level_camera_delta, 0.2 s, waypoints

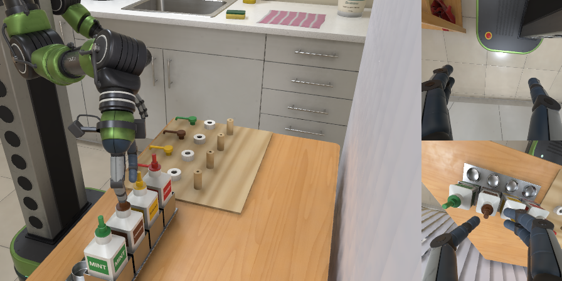R -155 444 596, -1 100 -1, -4 1 100, 41, tips 0 -29 145, 12 29 146, -12 28 146. L -321 697 1410, 0 100 0, -95 0 32, 126, tips 0 75 145, 12 -74 147, -12 -74 147. Base. Camera 1394, 1 50 86, 100 -1 0

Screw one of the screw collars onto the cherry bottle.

R512481545500501500502t500498500i500502500m500501500 L500500501500500500500 B500500500
